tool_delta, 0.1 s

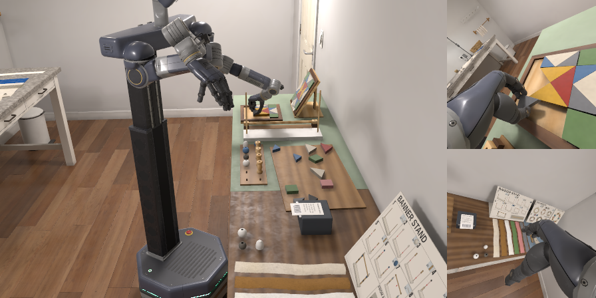R -46 471 1239, 3 100 -2, 81 -3 -59, 96, tips 15 -12 123, 21 106 124, 4 106 125, -13 107 122, -28 104 102. L 150 950 2326, -13 98 14, 67 19 -72, 23, tips 16 -27 124, 24 -65 125, 6 -66 125, -10 -43 56, -22 -42 51. Base. Camera 1009, -2 46 89, 100 4 0

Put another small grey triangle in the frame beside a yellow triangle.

R500500500t500500500 L499501510500500501485t500489497i499506498m500505498r500501500l500500500 B500500500
